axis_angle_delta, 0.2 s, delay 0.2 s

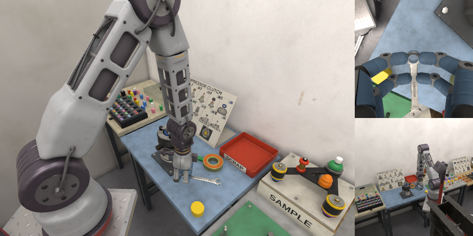R 486 -272 74, 0 0 -100, 98 -19 1, 13, tips 19 -15 130, 18 14 130, -18 11 129, -18 -11 129. Base. Camera -16 -313 709, 82 9 -56, 7 -100 -6

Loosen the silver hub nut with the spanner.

position: 0.1 0.0 10.3; rotation: 0.02 0.00 -1.00 15.4; gripper: 0.0; thumb: -0.1 1.2 -0.7; index: 0.0 -1.9 -1.2; middle: 0.0 -1.8 -1.1; ring: 0.0 1.8 -1.1
